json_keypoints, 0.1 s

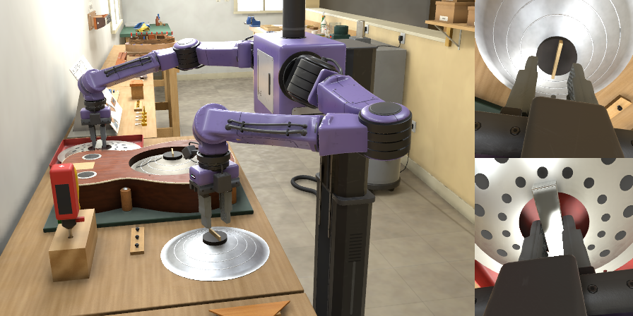R 629 -360 36, 0 0 -100, 100 0 0, 22. L 323 374 68, 0 0 -100, 94 34 0, 36. Base. Camera 439 1378 552, -15 -93 -32, -99 17 -2
{"right": {"points": [629.1, -360.0, 156.4, 607.9, -360.1, 36.5, 649.7, -360.2, 36.4]}, "left": {"points": [322.9, 374.1, 187.6, 349.2, 383.8, 67.6, 296.5, 364.5, 67.6]}, "base": [0.0, 0.0, 0.000]}

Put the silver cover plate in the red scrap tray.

{"right": {"points": [627.7, -360.1, 151.2, 617.4, -360.3, 31.3, 637.7, -360.4, 31.2]}, "left": {"points": [322.5, 374.5, 187.6, 348.9, 384.1, 67.6, 296.2, 364.8, 67.6]}}
